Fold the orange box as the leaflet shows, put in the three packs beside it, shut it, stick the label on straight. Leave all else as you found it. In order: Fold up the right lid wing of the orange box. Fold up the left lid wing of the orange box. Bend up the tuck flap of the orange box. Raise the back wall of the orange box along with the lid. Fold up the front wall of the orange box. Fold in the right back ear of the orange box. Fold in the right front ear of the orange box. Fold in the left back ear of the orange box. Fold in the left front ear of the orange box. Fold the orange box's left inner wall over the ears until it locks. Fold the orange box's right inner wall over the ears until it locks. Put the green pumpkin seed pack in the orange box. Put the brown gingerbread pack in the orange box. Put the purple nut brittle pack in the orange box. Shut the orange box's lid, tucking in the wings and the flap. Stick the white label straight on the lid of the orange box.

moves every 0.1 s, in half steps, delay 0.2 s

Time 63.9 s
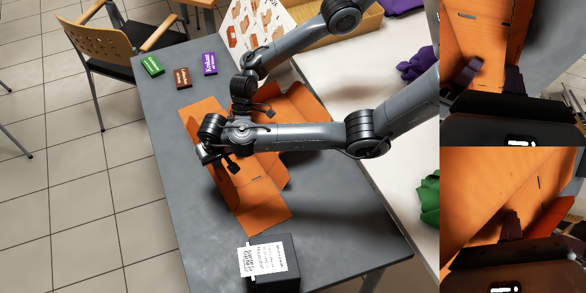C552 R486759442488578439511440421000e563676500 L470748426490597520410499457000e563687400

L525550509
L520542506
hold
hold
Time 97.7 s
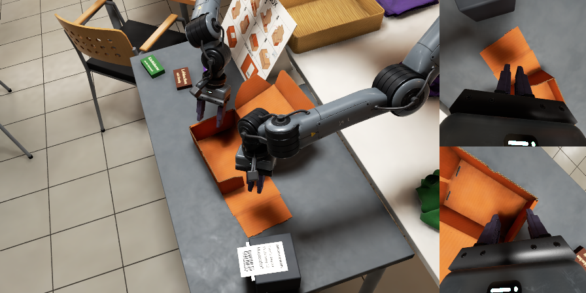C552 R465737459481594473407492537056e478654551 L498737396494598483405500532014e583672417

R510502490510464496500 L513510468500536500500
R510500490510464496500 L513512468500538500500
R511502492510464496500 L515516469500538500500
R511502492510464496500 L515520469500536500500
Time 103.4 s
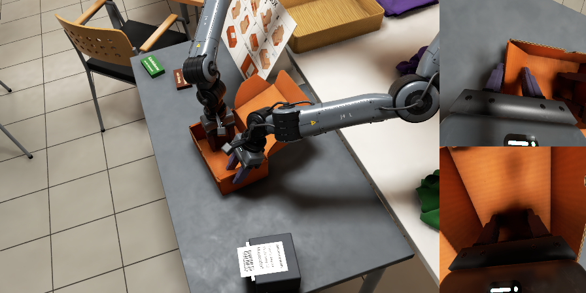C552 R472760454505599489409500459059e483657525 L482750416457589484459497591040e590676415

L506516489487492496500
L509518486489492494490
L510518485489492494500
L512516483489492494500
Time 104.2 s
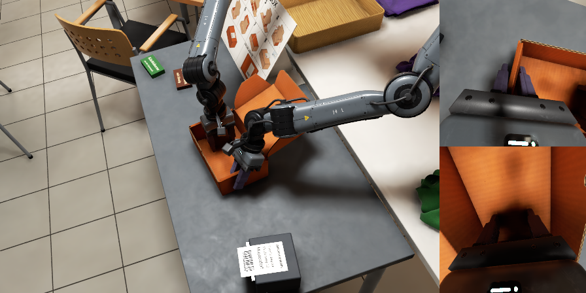C552 R472760454505599489409500459059e483657525 L482754412462586465451513586022e587675417

hold
hold
hold
L506514497
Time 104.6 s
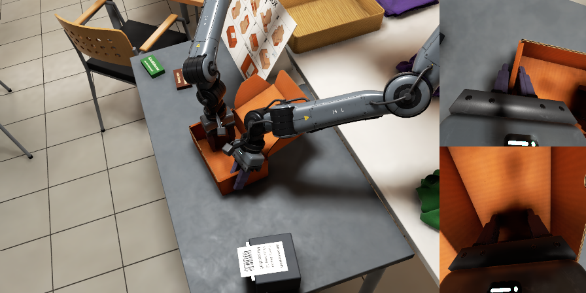C552 R472760454505599489409500459059e483657525 L483754412462586465451513586021e587675417

L506520497
L509526497
L510528499
L513532499
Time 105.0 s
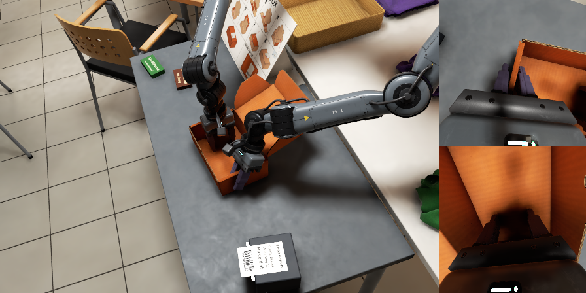C552 R472760454505599489409500459059e483657525 L483754411462585465451513586021e586675418

L516536499
L518540499
L518542499
L518542499
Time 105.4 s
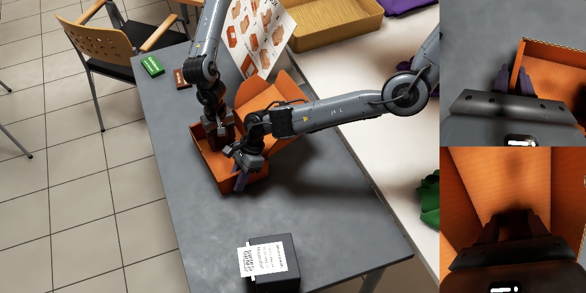C552 R472760454505599489409500459059e483657526 L483756411463586465451513586021e586675418

hold
hold
L518536499
hold
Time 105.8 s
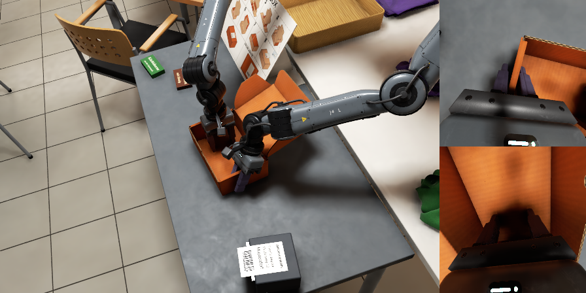C552 R472760454505599489409500459059e483657526 L483757411465587465450514585022e585675419

hold
hold
L513526499493502504510
L510516499493502504518
L506506497
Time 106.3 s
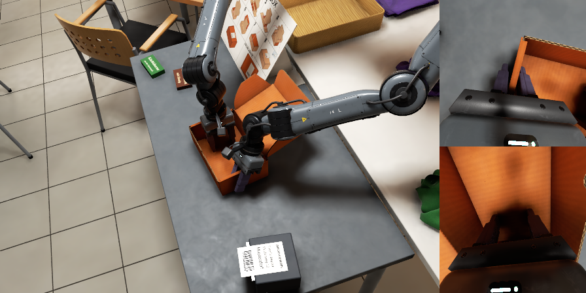C552 R472760454505599489409500459059e483657526 L483757411465587466450514585022e585675419

L501496499494502506525
L500482500500504508500
L501470501507508510515
L500452500510508510500e536508474
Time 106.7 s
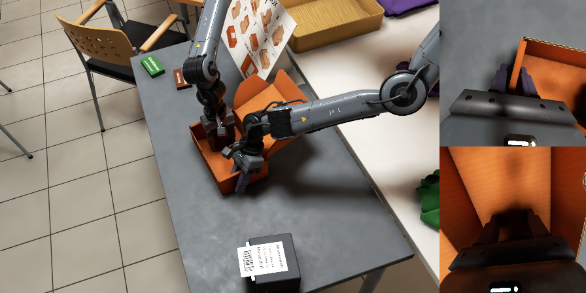C552 R472760454505599489409500459059e483657525 L483757411465587465450514586027e585675419

L500438500511508509500e533508479
L500430500511508506500e524504482
L501432499510506504500e517504486
L501458499
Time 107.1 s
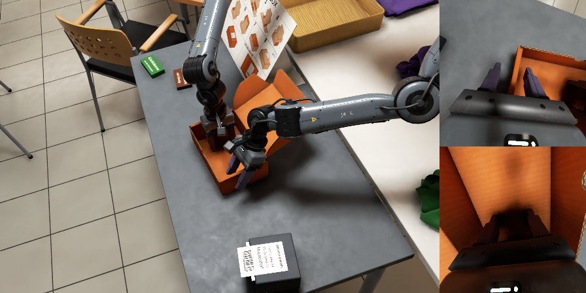C552 R472760454505599489409500459059e483657525 L483746412457586474455505589049e592676414

L503488500
hold
hold
hold
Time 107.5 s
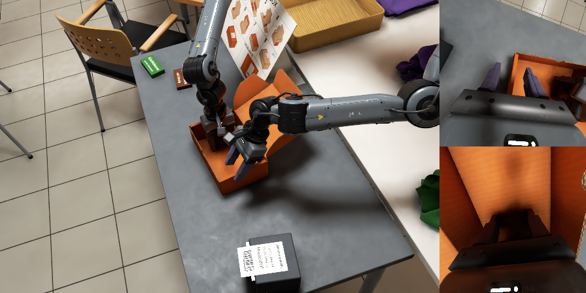C552 R472760454505599489409500459059e483657526 L483736412455587479457500590049e594677412

hold
L503502500
L504504499
hold
L503502500
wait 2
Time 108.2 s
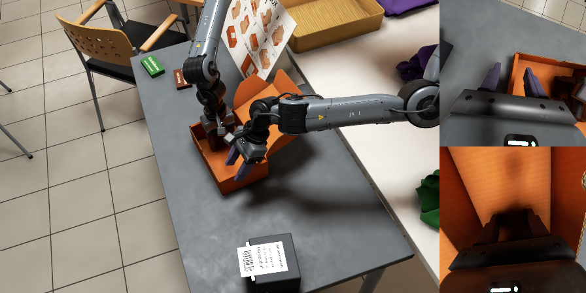C552 R472760454505599489409500459059e483657526 L483737412455587479457500590049e594677412

R500504500
R500486497
R499448496
R497416497
R497406500
R500412500
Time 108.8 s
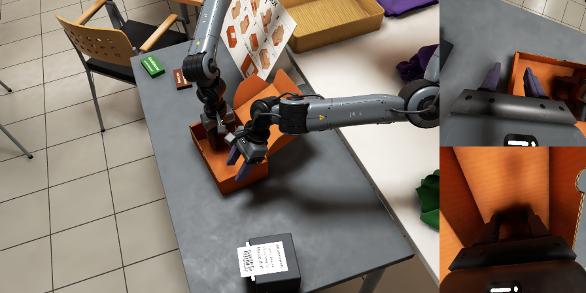C552 R473755453505599489409500459059e482655527 L484737412455587479457500590049e594677412

R501448499
R500484500
hold
hold
